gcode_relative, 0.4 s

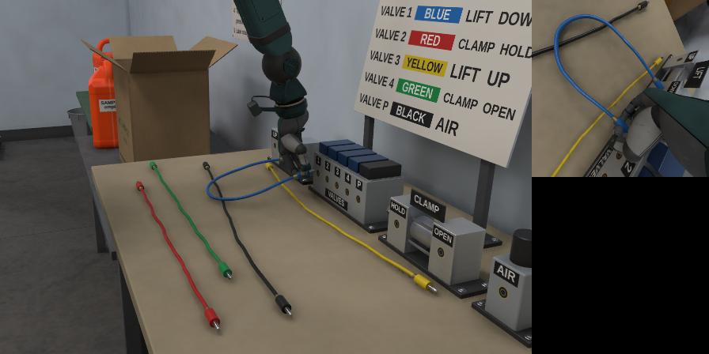R 628 47 43, 22 -57 -79, 14 82 -56, 1, tips 18 36 106, 18 58 106, 7 45 62. Base. Camera 187 -928 406, 32 89 -32, 94 -34 1

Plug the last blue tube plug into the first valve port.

G91 G1 X0.0 Y0.0 Z0.0 A0.0 B0.0 C0.0 S0.0
M100 (thumb) -0.5 -1.1 1.0
M100 (index) -0.9 1.0 1.1
